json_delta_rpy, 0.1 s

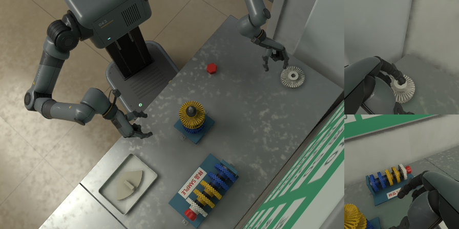R 535 -153 234, 21 67 -71, 91 -39 -9, 37, tips 17 9 124, 27 82 125, 6 44 74, -13 40 66. L 597 434 105, 61 -32 -73, -38 -92 9, 37, tips 17 -10 123, 27 -83 125, 6 -44 75, -13 -40 67. Base. Camera 978 -137 1534, -31 7 -95, 55 82 -12

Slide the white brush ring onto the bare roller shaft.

{"left": {"position": {"x": 3.7, "y": 20.7, "z": -8.0}, "rotation": {"roll": 0.1, "pitch": -0.2, "yaw": 1.4}}}
